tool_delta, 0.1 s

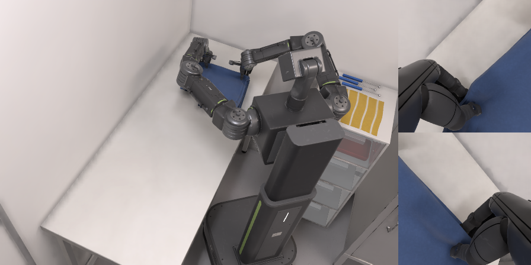R 338 1380 1521, -3 100 -8, 21 9 97, 4, tips 11 24 104, 18 41 105, 3 40 106, -11 38 102, -23 70 92. L 158 1379 1584, -2 100 -8, -42 -8 -90, 0, tips 19 -31 103, 17 -46 106, 3 -40 106, -11 -38 102, -23 -40 92. Base. Camera 2268, 7 77 63, 100 -9 0

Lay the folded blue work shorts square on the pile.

R498507503500500501496t508546472i496474483m502486491r502494496 L499493503500499500500t501459472i498528484m502514491r500499501l500500500 B500500500
